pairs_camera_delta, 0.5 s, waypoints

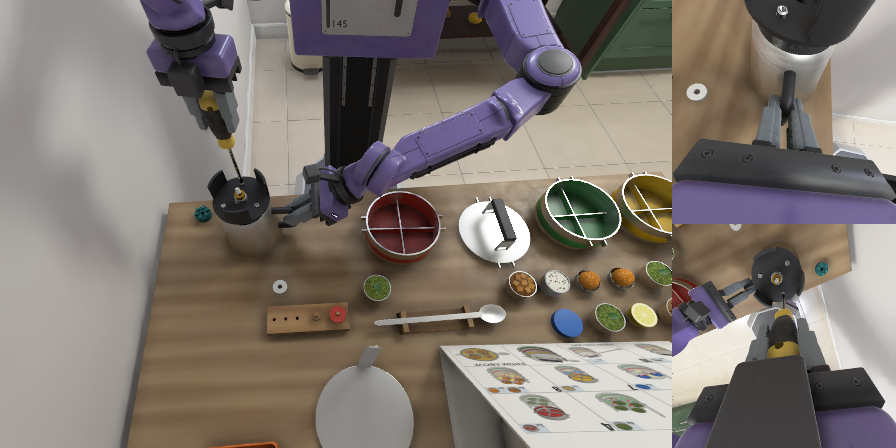R -176 -156 534, 0 50 87, -99 -12 7, 33. L -88 -19 716, -77 35 53, -6 -87 50, 14. Base. Camera 674, 1 -50 -87

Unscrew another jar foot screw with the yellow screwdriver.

R: position x=+0 y=+3 z=+4 rotation rx=+0.2 ry=-23.0 rz=-39.9 grip=-33 | L: position x=+0 y=+0 z=+0 rotation rx=-0.1 ry=-0.1 rz=+0.1 grip=-14 | base forward=+0 left=+0 turn_left=+0.0
